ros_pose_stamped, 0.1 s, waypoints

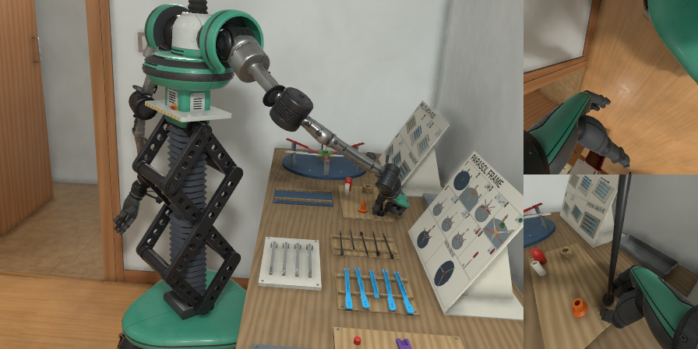R 357 -565 786, 4 51 -86, 100 -9 -1, 19, tips 15 23 124, 16 70 125, 6 44 74, -10 40 66, -21 39 60. L -163 356 489, -84 -16 -51, -37 -53 76, 96, tips 15 12 123, 21 -106 124, 4 -106 125, -13 -107 122, -28 -104 102. Base. Camera -861 -1580 1426, 56 76 -33, 81 -58 4
right_pose: {position: {x: 0.3566, y: -0.5650, z: 0.7860}, orientation: {x: -0.713, y: -0.649, z: -0.192, w: 0.183}}
right_gripper: {position: 0.0193}
right_thumb: {thumb_x: 0.0153, thumb_y: 0.0227, thumb_z: 0.1244}
right_index: {index_x: 0.0156, index_y: 0.0704, index_z: 0.1252}
right_middle: {middle_x: 0.0061, middle_y: 0.0436, middle_z: 0.0743}
right_ring: {ring_x: -0.0098, ring_y: 0.0404, ring_z: 0.0661}
right_little: {little_x: -0.0212, little_y: 0.0391, little_z: 0.0597}
left_pose: {position: {x: -0.1630, y: 0.3556, z: 0.4886}, orientation: {x: 0.781, y: -0.383, z: -0.396, w: 0.294}}
left_gripper: {position: 0.0960}
left_thumb: {thumb_x: 0.0151, thumb_y: 0.0120, thumb_z: 0.1231}
left_index: {index_x: 0.0211, index_y: -0.1057, index_z: 0.1242}
left_middle: {middle_x: 0.0040, middle_y: -0.1062, middle_z: 0.1253}
left_ring: {ring_x: -0.0125, ring_y: -0.1069, ring_z: 0.1215}
left_little: {little_x: -0.0281, little_y: -0.1044, little_z: 0.1022}
base: {forward: 0.0000, left: 0.0000, turn_left: 0.000}

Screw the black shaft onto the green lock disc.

right_pose: {position: {x: 0.3554, y: -0.5650, z: 0.7834}, orientation: {x: -0.714, y: -0.649, z: -0.191, w: 0.183}}
right_gripper: {position: 0.0189}
right_thumb: {thumb_x: 0.0153, thumb_y: 0.0217, thumb_z: 0.1241}
right_index: {index_x: 0.0155, index_y: 0.0706, index_z: 0.1252}
right_middle: {middle_x: 0.0060, middle_y: 0.0436, middle_z: 0.0744}
right_ring: {ring_x: -0.0099, ring_y: 0.0406, ring_z: 0.0656}
right_little: {little_x: -0.0211, little_y: 0.0389, little_z: 0.0594}
left_pose: {position: {x: -0.1631, y: 0.3552, z: 0.4883}, orientation: {x: 0.781, y: -0.383, z: -0.396, w: 0.294}}
left_thumb: {thumb_x: 0.0150, thumb_y: 0.0119, thumb_z: 0.1231}
base: {forward: 0.0001, left: 0.0002, turn_left: 0.000}
